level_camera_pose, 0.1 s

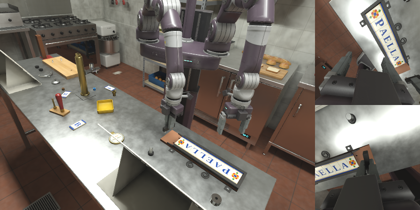R 89 545 661, -1 100 1, -64 -1 77, 13. L 337 498 585, 0 100 -7, -100 0 -10, 86. Base. Camera 639, 3 55 83, 100 -6 0
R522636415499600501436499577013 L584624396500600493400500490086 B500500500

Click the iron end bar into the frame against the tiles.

R525638416500600501430499572007 L588624397500600497401500487086
